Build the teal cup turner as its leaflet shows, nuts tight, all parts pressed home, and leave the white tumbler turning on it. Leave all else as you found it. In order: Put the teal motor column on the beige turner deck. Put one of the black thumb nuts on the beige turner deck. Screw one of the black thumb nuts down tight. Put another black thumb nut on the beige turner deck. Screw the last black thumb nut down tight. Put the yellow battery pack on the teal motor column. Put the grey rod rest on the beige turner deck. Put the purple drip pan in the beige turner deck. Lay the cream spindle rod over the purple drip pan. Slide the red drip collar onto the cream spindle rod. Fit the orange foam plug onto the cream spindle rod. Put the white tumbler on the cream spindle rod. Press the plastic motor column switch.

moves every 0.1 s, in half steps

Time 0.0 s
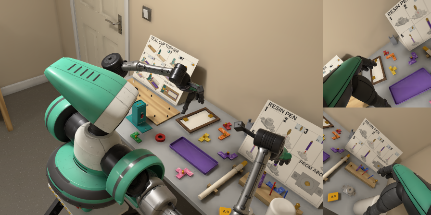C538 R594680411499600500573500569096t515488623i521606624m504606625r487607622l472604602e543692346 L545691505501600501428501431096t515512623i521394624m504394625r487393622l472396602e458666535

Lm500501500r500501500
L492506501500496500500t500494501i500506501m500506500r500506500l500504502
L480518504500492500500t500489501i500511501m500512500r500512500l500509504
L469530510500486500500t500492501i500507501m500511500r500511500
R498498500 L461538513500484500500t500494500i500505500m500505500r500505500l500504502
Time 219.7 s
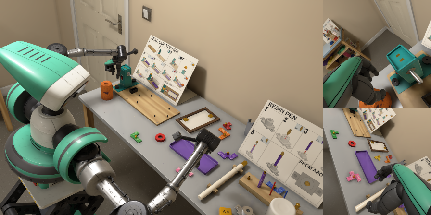C538 R549712446499600500519500598059t515511624i524584625m506586625r490541566l479539559e492689365 L444732630500600500557500418023t515480624i515427625m506456574r490460566l478461559e379677575

R573564438500498498500t500505500i500497500m500497500r500499500l500500499 L476454446498560500500
R573566440500498498500t500497500i500501500m500499500r500500501l500500501 L476456446498560500500
R573566440500498500500 L478454448498560500500
R575566440500498500500 L478454448498560500500e417498485
R573566442500498498500 L478456448498560500500
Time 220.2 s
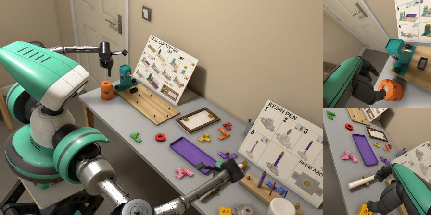C538 R566728432499600500517500599057t515511624i524583625m506583625r490540566l479539560e495690367 L439721617500600500513500401023t515480624i515427625m506456574r490460566l478461559e355675573

R564568449500498498500 L476456448498558500500
R552568458 L476454448498558500500
R530562474 L476454450498560500500
R513548489 L478454450498560500500
R504526498498500498500 L476454448498560498500
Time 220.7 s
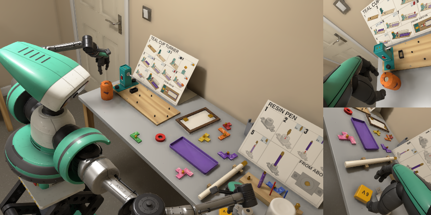C538 R580746421500600500516500599058t515510624i524583625m506583625r490540566l479539560e500692372 L433709602500600500456500410023t515480624i515427625m506456574r490460566l478461559e339681568

L476454448498560498500
L476454448498560500500
L476456448498560500500
L478454448498560500500
L478454450498560500500
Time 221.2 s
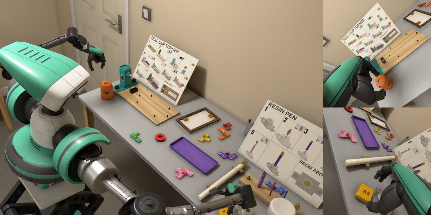C538 R580747421500600500516500599058t515510624i524583625m506583625r490540566l479539560e501692372 L427697588500600501416501446023t515480624i515427625m506456574r490460566l478461559e330685563

L478456452498558500500
L479460456496552500500
L485468465496542500500
L490476475498530502500
L495488488498516502500
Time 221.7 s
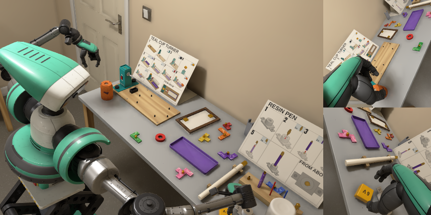C538 R580747421500600500516500599058t515510624i524583625m506583625r490540566l479539560e501692372 L422688578500600501401500484023t515480624i515427625m506456574r490460566l478461559e329685562

hold
hold
hold
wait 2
R498500500
hold
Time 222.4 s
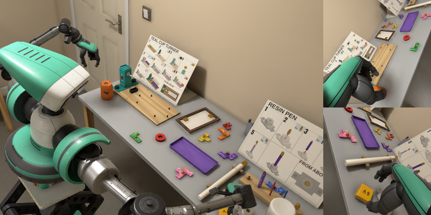C538 R580747421500600500516500599058t515510624i524583625m506583625r490540566l479539560e500692372 L422688578500600500401500487023t515480624i515427625m506456574r490460566l478461559e329685563

hold
R500500500
hold
R500502500
R498518500
R498536500
R498552500
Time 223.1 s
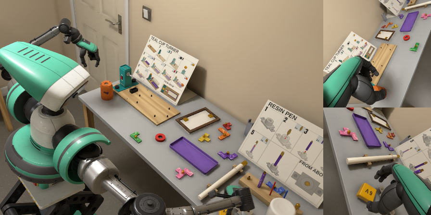C538 R579752421500600500516500599058t515510624i524583625m506583625r490540566l479539560e500692372 L422688578500600500401500487023t515480624i515427625m506456574r490460566l478461559e329685563

R500556498
R500550500
R498538500
R498520500 L498498500
R500506500
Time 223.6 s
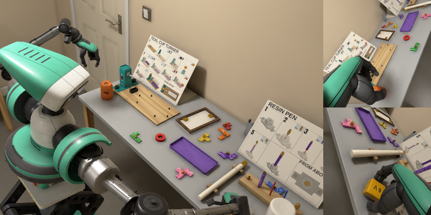C538 R579762421500600500516500599058t515510624i524583625m506583625r490540566l479539560e502693373 L422688578500600500401500487023t515480624i515427625m506456574r490460566l478461559e329685563

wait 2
Rt500503500i500497500m500497500
Rt500505500i500495500m500495500 L500500500
Rt500505500i500495500m500495500
Rt500505500i500495500m500495500
Rt500504500i500495500m500495500
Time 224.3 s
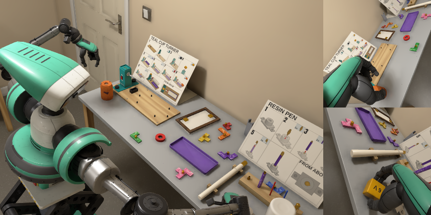C538 R579762421500600500516500599046t515516624i524577625m506577625r490540566l479539560e502693373 L422688578500600500401500487023t515480624i515427625m506456574r490460566l478461559e329685563

Rt500504500i500495500m500495500
Rt500504500i500495500m500495500
Rt500504500i500495500m500495500
Rt500504500i500495500m500495500
Rt500508499m500497499r500500499l500500499
Rt502526493i498489497m500489496r500500497l500500497
Rt504542484i497481494m499482492l501500497
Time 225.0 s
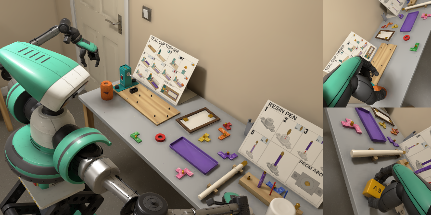C538 R579762421500600500516500599036t515520625i524571626m506571625r490540566l479539560e502693373 L422688578500600500401500487023t515480624i515427625m506456574r490460566l478461559e329685563

Rt505545480i497478492m499479490r500500497
Rt505545480i498475492m499477490r500500497l501501497
Rt505545480
Rr500500497l500500498
Rr500500497l500500498
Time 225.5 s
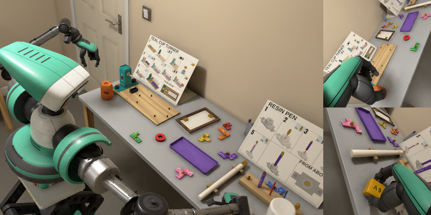C538 R579762421500600500516500599034t515522624i525570625m506570625r490540561l479540555e502693373 L422688578500600500401500487023t515480624i515427625m506456574r490460566l478461559e329685563

R500496500
R500478500r500501497l500501498
R498458506500502500500
R486446527500506500500
R474446550500510500500r499501499l500501499
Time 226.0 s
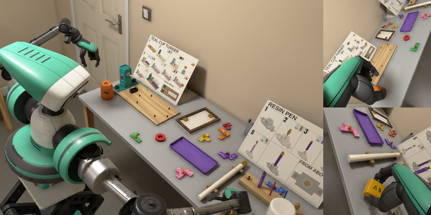C538 R579756422500600500517500599034t515522624i525570625m506570625r491541557l479541552e500692372 L422688578500600500401500487023t515480624i515427625m506456574r490460566l478461559e329685563

R464452571500516500500
R459462585500520500500
R456470593500520500500r500501499
R456470595502520500500
R456470593502520502500
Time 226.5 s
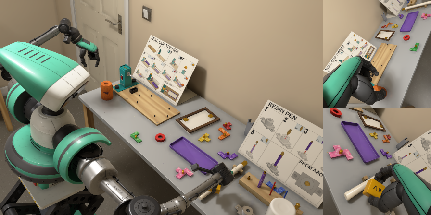C538 R569746442500600499531500595034t515522624i525570625m506570625r490542556l478542551e497690369 L422688578500600500401500487023t515480624i515427625m506456574r490460566l478461559e329685563

R454470593502520502500
R454470593500520500500
R456470593500520500500
R456472595500522500500
R456472593502522500500e537502541
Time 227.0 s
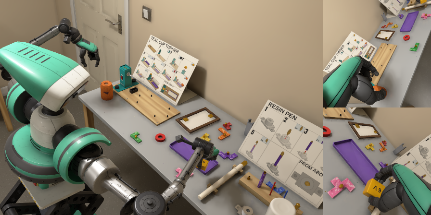C538 R556738469500600500549500587034t515522624i525570625m506570625r490543556l478542551e503691374 L422688578500600500401500487023t515480624i515427625m506456574r490460566l478461559e329685563

R459474589502520500500e539496543
R461474581500518500500
R469482562500514500500
R478486544500510500500
R490492521
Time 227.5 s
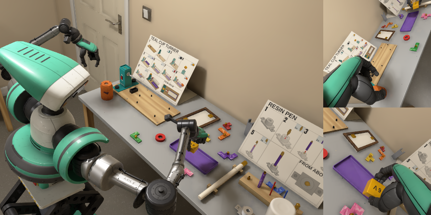C538 R547733487500600500561500579034t515522624i525570625m506570625r490543556l478542551e510691385 L422688578500600500401500487023t515480624i515427625m506456574r490460566l478461559e329685562

R495496508
hold
hold
B500501501
B504506505
B510515514
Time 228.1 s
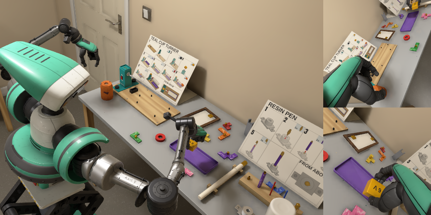C538 R546733489500600500561500579034t515522624i525570625m506570625r490543556l478542551e511691388 L421687578500600500401500486023t515480624i515427625m506456574r490460566l478461559e328685563

B517526524
B524537532
B529545539
B533552545
B534555549
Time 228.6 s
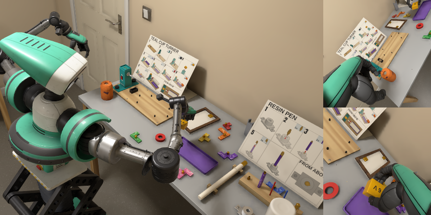C538 R536733530500600500551500586034t515522624i525570625m506570625r490543556l478542551e514691424 L402688603500600500403499474023t515480624i515427625m506456574r490460566l478461559e311685576

Rt506546479i496475491m500478491 B535557550
B534555549
B532551545
B528543539
B523535531
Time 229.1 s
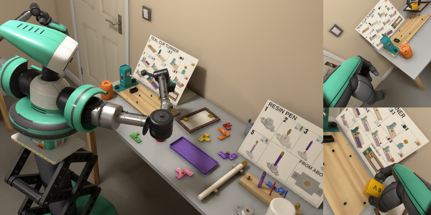C538 R515733582500600499537501593033t515522624i524570625m508571625r490543556l478542551e510691474 L370688633500600499409500459023t515480624i515427625m506456574r490460566l478461559e285685591

B516525522
B509514512
hold
hold
hold
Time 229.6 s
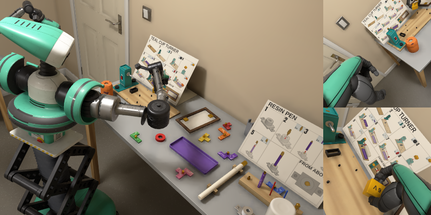C538 R508733594500600500533500595033t515522624i524570625m508571625r490543556l478542551e508691487 L361688638500600500411500455023t515480624i515427625m506456574r490460566l478461559e278685594

hold
hold
hold
hold
hold
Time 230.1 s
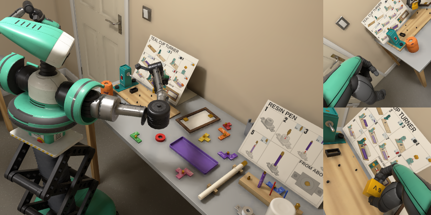C538 R508733594500600500533500595033t515522624i524570625m508571625r490543556l478542551e508691486 L361688639500600500411500455023t515480624i515427625m506456574r490460566l478461559e278685594

hold
Rt507546479
R496498504
R482492519500506500500
R467484535500510500500
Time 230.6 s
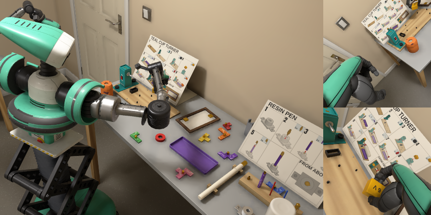C538 R507732595500600500534500594033t517522624i524570625m508570625r490543556l478542551e508691488 L361688638500600500411500455023t515480624i515427625m506456574r490460566l478461559e278685594

R447476556500516500500
R434472571500520500500
R428468578500522500500
R425468580500522498500e491482614
R425468580500524498500e481476617
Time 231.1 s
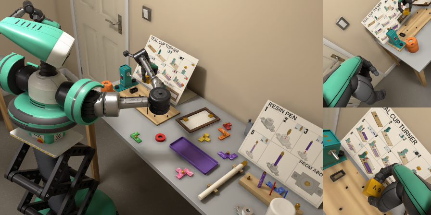C538 R491725613500600500550501587033t517522624i524570625m508570625r490543556l478542551e508689511 L361688639500600500411500455023t515480624i515427625m506456574r490460566l478461559e278685594

R426470578500524500500e471476616
R426470578500522500500e461478611
R425472580500522500500e449480612
R425472582502522498500e439480608
R426478578500522500500e430478601
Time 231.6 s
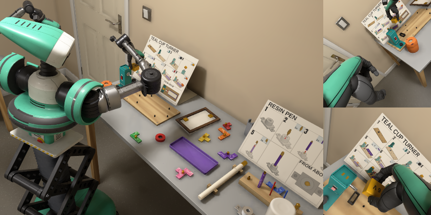C538 R471718633500600499566501575033t517522624i524570625m508570625r490543556l478542551e496683541 L361688639500600500411500455023t515480624i515427625m506456574r490460566l478461559e278685594

R430490573500520500500
R441504563502516500500
R463524539502510498500
R485532517
R498524502
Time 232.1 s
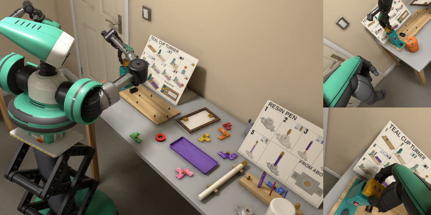C538 R458721646501600499575500566033t517522624i524570625m508570625r490543556l478542551e482683556 L361688639500600500411500455023t515480624i515427625m506456574r490460566l478461559e278685594

hold
hold
R500498500
hold
R496504502498500502500
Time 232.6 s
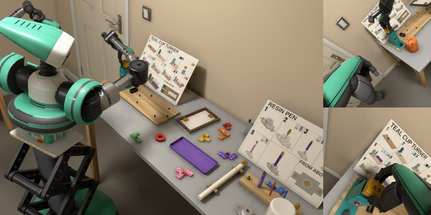C538 R458722646500600500575500566033t517522624i524570625m508570625r490543556l478542551e482683556 L361688639500600500411500455023t515480624i515427625m506456574r490460566l478461559e278685594

R494510504
hold
R498502502500498500500
hold
R500498498500500500500
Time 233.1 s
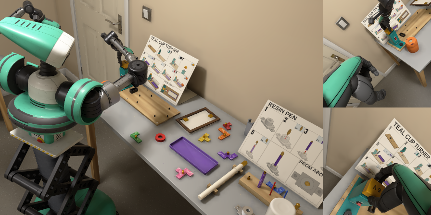C538 R457724647500600499574501567033t517522624i524570625m508570625r490543556l478542551e482684556 L361688639500600500411500455023t515480624i515427625m506456574r490460566l478461559e278685594

Rt504546479i497476492m497478492
R504502498
R506506498
R504506498
R504504498
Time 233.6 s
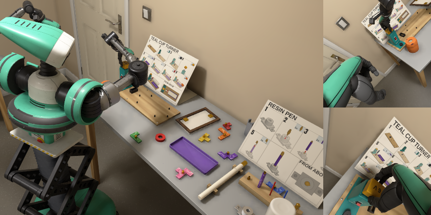C538 R458725647500600499575501567033t517522624i523570625m505570625r490543556l478542551e482684556 L361688639500600500411500455023t515480624i515427625m506456574r490460566l478461559e278685594

R502504498
R502504498
R502506498
R502508498
R502512500t503546479m501479491
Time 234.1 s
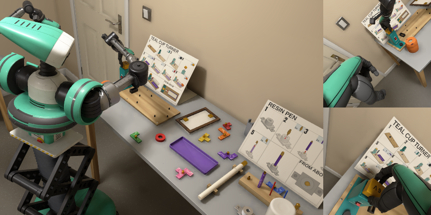C538 R458725647500600499574501567033t517522624i523570625m505569625r490543556l478542551e483685556 L361688638500600500411500455023t515480624i515427625m506456574r490460566l478461559e278685594

R500516500
R500520500
R502500502500500500500
R502492502500500500500
hold
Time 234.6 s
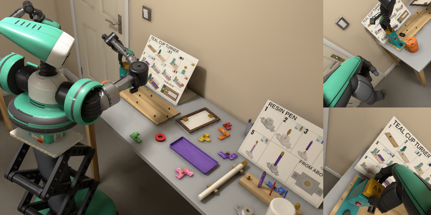C538 R458725647500600499575500567033t516521624i524570625m507570625r490543556l478542551e483685556 L361688639500600500411500455023t515480624i515427625m506456574r490460566l478461559e278685594

hold
hold
hold
R502490500500498500500
R502486500
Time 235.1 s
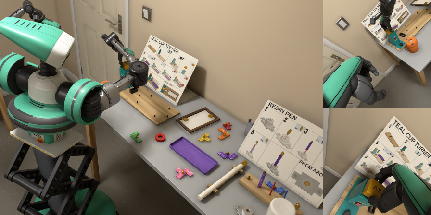C538 R459725647500600499574501567033t516522624i524570625m507570625r490543556l478542551e483685556 L361688639500600500411500455023t515480624i515427625m506456574r490460566l478461559e278685594

R502488500
hold
R498498498
hold
hold
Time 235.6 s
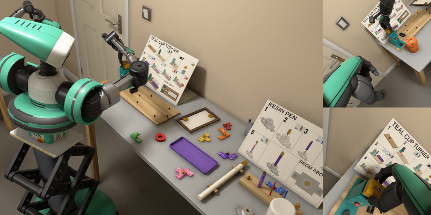C538 R459724647500600499574501567033t516522624i524570625m507570625r490543556l478542551e483684556 L361688639500600500411500455023t515480624i515427625m506456574r490460566l478461559e278685594

R496502500498500500500
R492506501496500498500
hold
hold
hold
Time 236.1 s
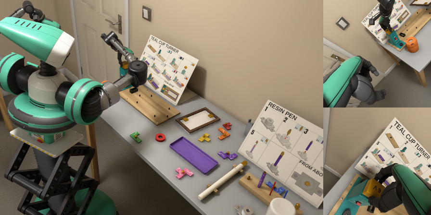C538 R458724647501600498574501567033t516522624i524570625m507570625r490543556l478542551e482685557 L361688639500600500411500455023t515480624i515427625m506456574r490460566l478461559e278685594

hold
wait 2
R500498498502502502500
R502498498502504502500
R504500498
R504502498
